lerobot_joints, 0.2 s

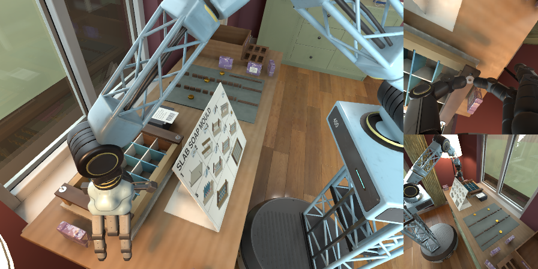R joints -2 53 26 89 -30 44 -57, 762 251 117, 1 0 -100, -15 99 0, 12, tips 0 -20 158, 30 101 173, 0 15 160, -30 100 174. Torso joints 604. Base. Camera 549 500 726, 4 -70 -72, -99 -12 6
{"j1.pos": -2.1, "j2.pos": 52.9, "j3.pos": 26.4, "j4.pos": 89.5, "j5.pos": -30.5, "j6.pos": 44.4, "j7.pos": -57.4, "grip.pos": 8, "thumb_x.pos": 0.0, "thumb_y.pos": -20.4, "thumb_z.pos": 157.8, "index_x.pos": 30.3, "index_y.pos": 100.9, "index_z.pos": 173.5, "middle_x.pos": 0.0, "middle_y.pos": 15.2, "middle_z.pos": 160.0, "ring_x.pos": -30.3, "ring_y.pos": 100.3, "ring_z.pos": 173.7, "t1.pos": 603.6, "forward.pos": 0.0, "left.pos": 0.0, "turn_left.pos": 0.0}

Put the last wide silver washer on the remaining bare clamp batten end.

{"j1.pos": -2.3, "j2.pos": 53.3, "j3.pos": 26.2, "j4.pos": 89.5, "j5.pos": -30.7, "j6.pos": 43.9, "j7.pos": -57.3, "grip.pos": 0, "thumb_x.pos": 0.0, "thumb_y.pos": -18.0, "thumb_z.pos": 156.0, "index_x.pos": 30.3, "index_y.pos": 100.5, "index_z.pos": 173.7, "middle_x.pos": 0.0, "middle_y.pos": 10.7, "middle_z.pos": 157.5, "ring_x.pos": -30.3, "ring_y.pos": 100.6, "ring_z.pos": 173.7, "t1.pos": 603.6, "forward.pos": 0.0, "left.pos": 0.0, "turn_left.pos": 0.0}
